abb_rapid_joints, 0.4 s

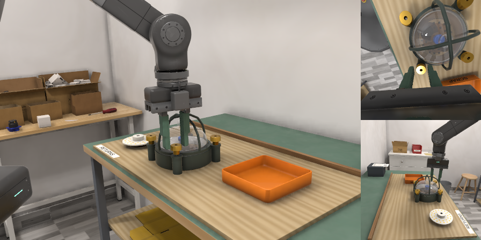R joints -16 38 89 0 53 -103, 542 67 82, 0 0 -100, 87 49 0, 31. Torso joints 413. Camera 616 -608 298, -9 97 -24, 100 8 -5
MoveAbsJ [-15.6,37.9,89.4,0.0,52.6,-103.5], vmax, fine, tool0;
g_MoveTo 31.4;
Set_torso [413.4];

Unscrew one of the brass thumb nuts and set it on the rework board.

MoveAbsJ [-15.6,37.2,89.1,0.0,53.7,-78.9], vmax, fine, tool0;
